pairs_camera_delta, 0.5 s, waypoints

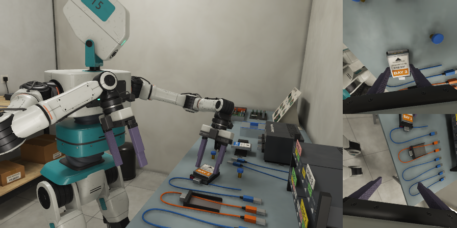R -130 151 812, 28 96 8, 67 -13 -73, 128. L 144 218 1052, -29 96 -3, 82 23 -53, 69. Base. Camera 478, 4 -98 -22

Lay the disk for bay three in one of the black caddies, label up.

R: position x=+0 y=+0 z=+0 | L: position x=-3 y=+10 z=+0 rotation rx=-2.6 ry=+0.6 rz=-3.2 grip=-10
